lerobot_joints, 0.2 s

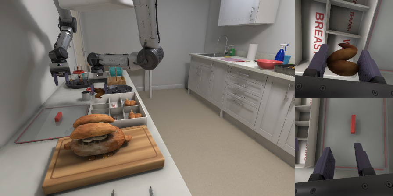R joints -53 40 -18 126 35 -22 144, 112 -202 167, 41 56 -72, 81 -59 0, 40. L joints -16 6 -84 97 -30 -100 126, 3 -46 103, 22 21 -95, 69 -73 0, 57. Torso joints 766. Base. Camera 599 613 393, -80 -47 -36, -51 86 -1
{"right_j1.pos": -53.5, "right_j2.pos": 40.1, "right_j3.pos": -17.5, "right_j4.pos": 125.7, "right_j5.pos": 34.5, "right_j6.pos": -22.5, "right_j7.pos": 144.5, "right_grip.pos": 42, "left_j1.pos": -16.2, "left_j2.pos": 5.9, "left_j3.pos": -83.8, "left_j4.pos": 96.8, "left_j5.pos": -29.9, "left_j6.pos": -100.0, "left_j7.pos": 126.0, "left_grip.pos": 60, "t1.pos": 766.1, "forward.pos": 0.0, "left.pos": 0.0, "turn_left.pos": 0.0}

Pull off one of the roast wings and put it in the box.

{"right_j1.pos": -53.4, "right_j2.pos": 40.2, "right_j3.pos": -17.6, "right_j4.pos": 125.6, "right_j5.pos": 34.6, "right_j6.pos": -22.4, "right_j7.pos": 144.4, "right_grip.pos": 42, "left_j1.pos": -16.7, "left_j2.pos": 4.8, "left_j3.pos": -83.9, "left_j4.pos": 93.4, "left_j5.pos": -30.3, "left_j6.pos": -98.1, "left_j7.pos": 127.2, "left_grip.pos": 56, "t1.pos": 766.2, "forward.pos": -0.2, "left.pos": -0.1, "turn_left.pos": 0.0}
